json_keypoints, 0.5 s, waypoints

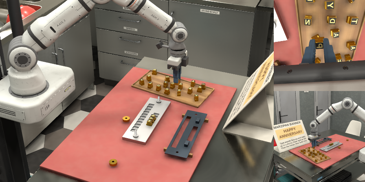R 583 355 963, 1 0 -100, 4 100 0, 15. Base. Camera 1153 -1273 1982, -36 77 -53, 91 41 -2
{"arm": {"points": [581.8, 354.9, 1082.7, 582.0, 337.5, 962.7, 583.4, 372.8, 962.8]}, "base": [0.0, 0.0, 0.000]}

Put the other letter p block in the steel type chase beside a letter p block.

{"arm": {"points": [571.7, 199.2, 1083.2, 559.2, 192.0, 963.1, 586.4, 205.8, 963.3]}}
